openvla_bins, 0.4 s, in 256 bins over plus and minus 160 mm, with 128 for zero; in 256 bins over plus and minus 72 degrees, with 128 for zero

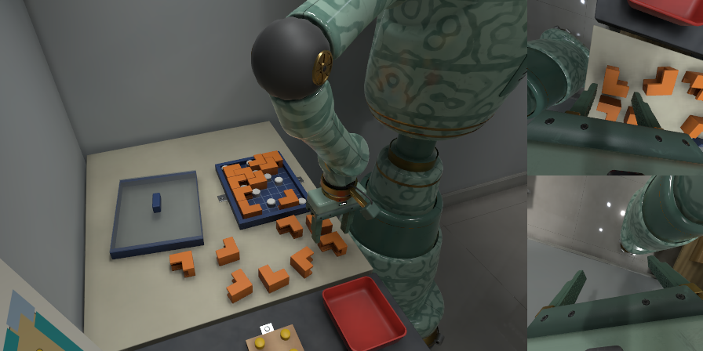R 480 -234 1269, 19 87 46, -65 46 -61, 110. L 146 123 818, 0 77 64, -93 24 -29, 61. Base. Camera 1410, 0 -77 -64

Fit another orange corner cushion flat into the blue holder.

128 128 128 128 128 128 255 128 137 135 128 128 128 143 128 128 128
